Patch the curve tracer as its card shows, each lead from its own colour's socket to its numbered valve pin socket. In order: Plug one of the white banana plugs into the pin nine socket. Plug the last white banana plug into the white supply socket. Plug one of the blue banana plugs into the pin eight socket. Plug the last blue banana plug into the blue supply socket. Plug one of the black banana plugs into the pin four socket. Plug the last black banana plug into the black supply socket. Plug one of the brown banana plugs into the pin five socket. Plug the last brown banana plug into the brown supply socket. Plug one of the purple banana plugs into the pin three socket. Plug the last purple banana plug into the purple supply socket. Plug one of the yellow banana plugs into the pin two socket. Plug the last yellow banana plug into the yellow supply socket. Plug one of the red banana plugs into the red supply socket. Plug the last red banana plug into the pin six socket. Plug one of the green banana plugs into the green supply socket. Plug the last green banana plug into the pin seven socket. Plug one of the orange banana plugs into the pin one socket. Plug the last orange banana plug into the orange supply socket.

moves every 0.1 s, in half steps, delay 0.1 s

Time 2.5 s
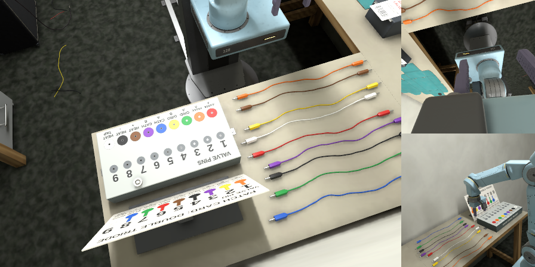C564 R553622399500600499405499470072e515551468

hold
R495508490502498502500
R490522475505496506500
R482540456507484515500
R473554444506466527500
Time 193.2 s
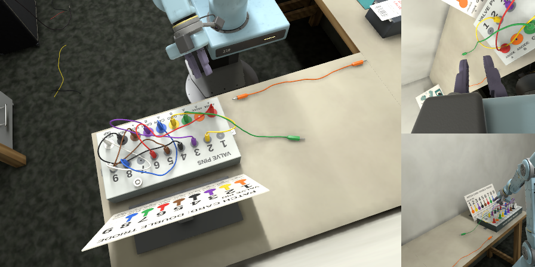C564 R496633356538568437427564525024e503554451

R600536462543520443500
R591544465549520448500
R583552469552522450500
R577562472554522454500
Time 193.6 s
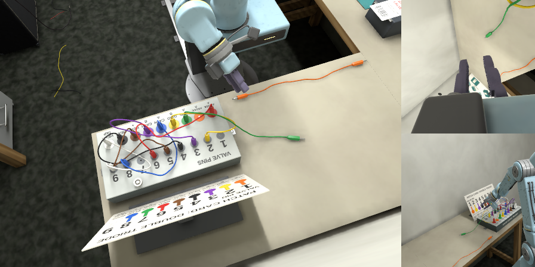C564 R517640348558565451464575556024e503558436

R570564476555522460500
R566566475557522463500
R568570476559524465500
R566574477561524467500
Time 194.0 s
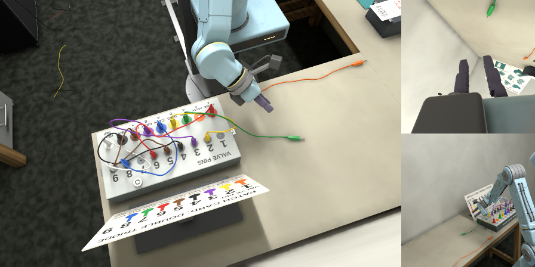C564 R533654342571562467498549587024e505568418

R560580481558520473500
R552590482550514480500
R539582487533508489500
R523564494514502495500
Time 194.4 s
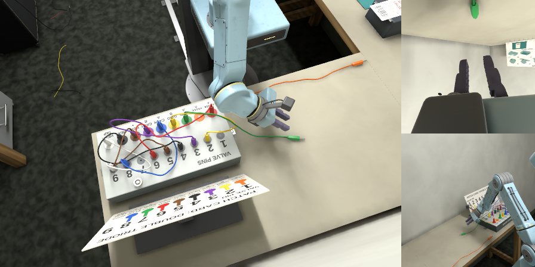C564 R547672337579558481518507598024e509582401

R508540499
R502518500500500500500
hold
hold
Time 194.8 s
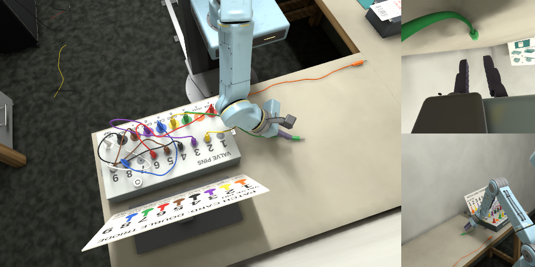C564 R550682336581557484519500598024e510589395

hold
R514512499500498500500
R528526498500494500500
R530538497500492500500
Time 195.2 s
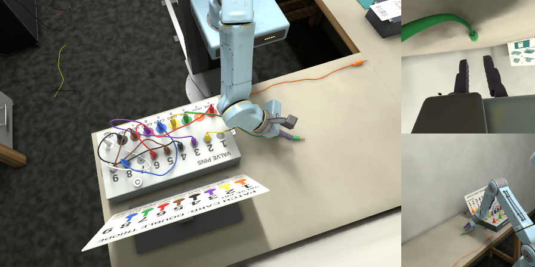C564 R552683336581557485518500598024e510589394

R522540498500494500500
R514536499
R506526501500498500494
R500514504
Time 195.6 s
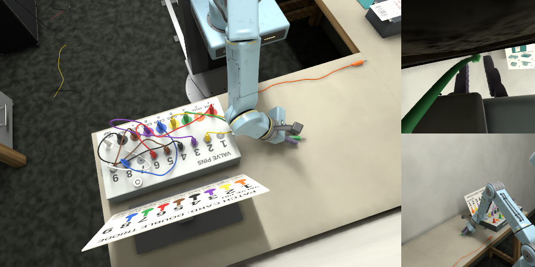C564 R556691336581557488514500599024e512595389

R499504506
hold
hold
hold
R500500500500500500482
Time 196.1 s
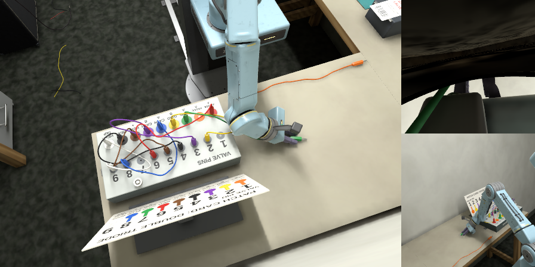C564 R556692337581557489514500599018e512596389

hold
hold
hold
hold
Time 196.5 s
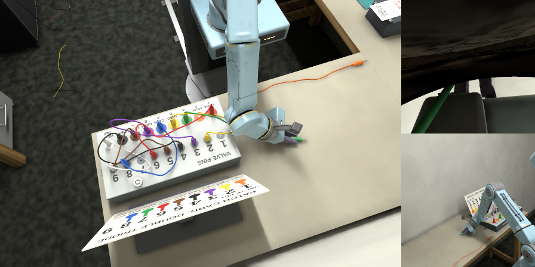C564 R556692337581557489514500599014e512596389

hold
R500476500496500500500
R498448502490498501500
R484418505473492506500
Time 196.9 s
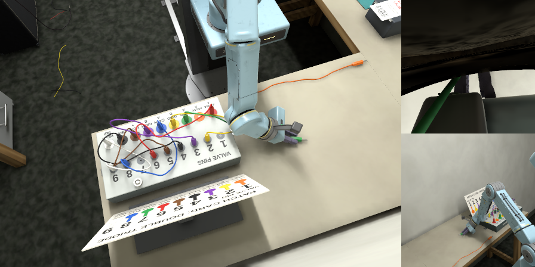C564 R556691337581557488514501599014e512595390

R465398505457484508500
R441396511445480513500
R419404513436478519500
R402410516434476525500
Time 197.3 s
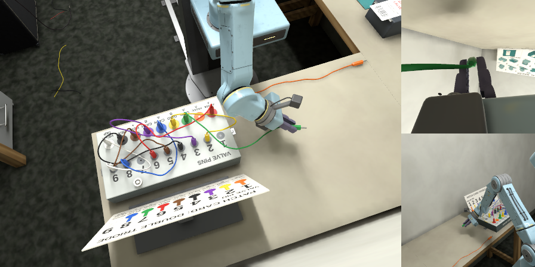C564 R549670338579558479503531595014e508580402

R396418515435478529500
R394424515437480533500
R391432513441482537500
R383446506446484542500
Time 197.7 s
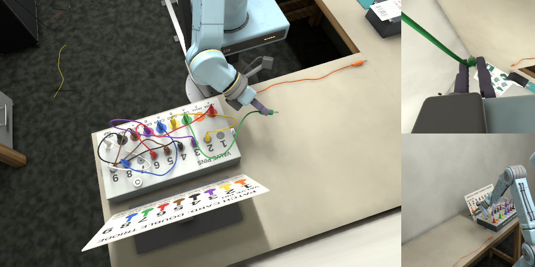C564 R527652342571559463477570568014e499567420

R376464500452484544500
R370480491460482547500
R369492487466482549500
R367498485470480552500
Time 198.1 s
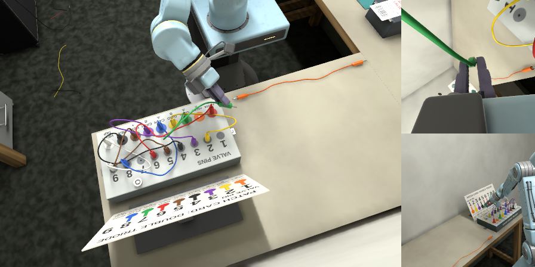C564 R500643342557565449445576535014e494563430

R369500487473480554500
R369502485477478556500
R369502477481474561500
R379508458485468563500
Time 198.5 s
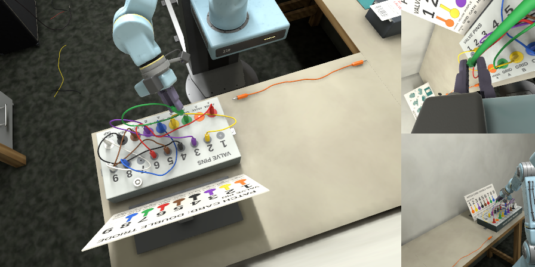C564 R470643339537573443415551510014e487565429

R395514437487464561500
R427534416490466551500
R458556406493470540500
R482588430496480522500
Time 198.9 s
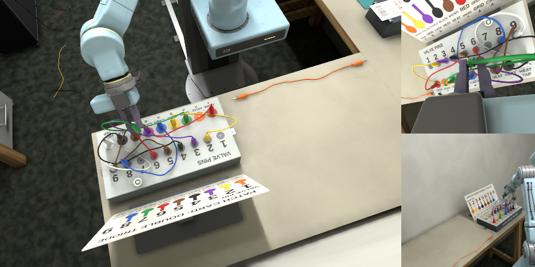C564 R447646327518580442402510482014e478573419

R495604469
R498582502
R499554516
R499524514
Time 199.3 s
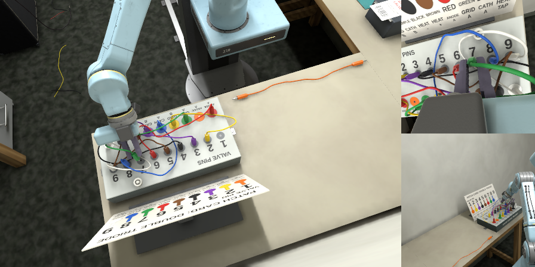C564 R444665318516580443404500473014e472585409

hold
hold
hold
R498506502
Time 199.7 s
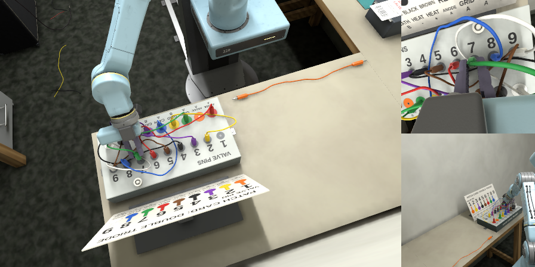C564 R444668320516580443404500473014e470585410

R496512504
R496516502
R500516500
R500510500
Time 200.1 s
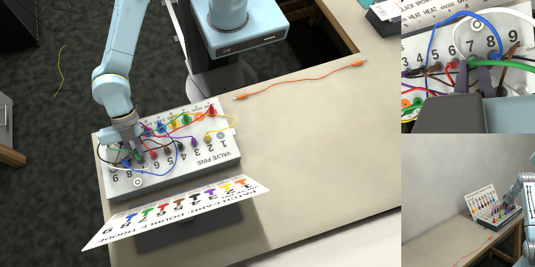C564 R443670320516580443404500473014e469586409

hold
hold
hold
R500512500
R500522498
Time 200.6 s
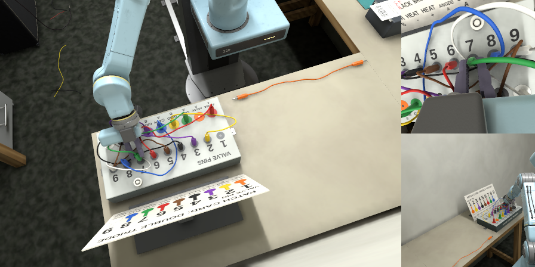C564 R443671320516580443404500473014e469586409

R502530496502500500500
R502532494504500500500
R502530494
R502524494504500498500
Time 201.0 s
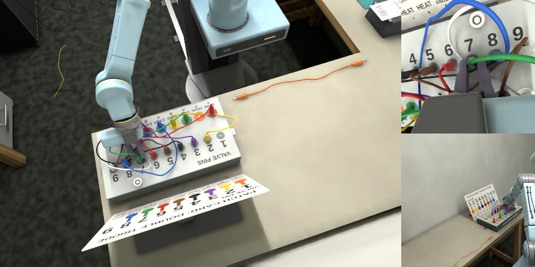C564 R444675320515581443404500473014e468588408

hold
hold
R500510498500500498500
R500500502
R500498502500500500500
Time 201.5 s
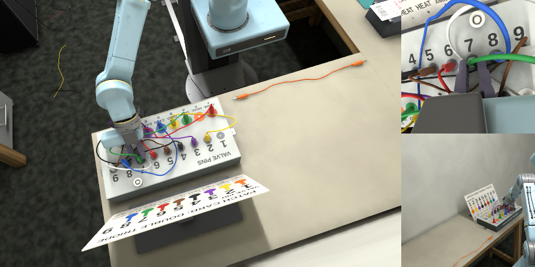C564 R444675320516581443404500474014e468588408

hold
hold
R500498502500500500510
hold
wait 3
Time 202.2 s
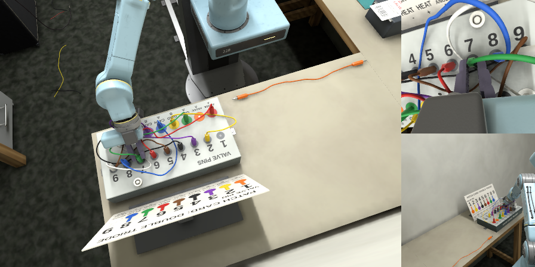C564 R444675320516580443404500473014e468588408

hold
hold
hold
R498496502
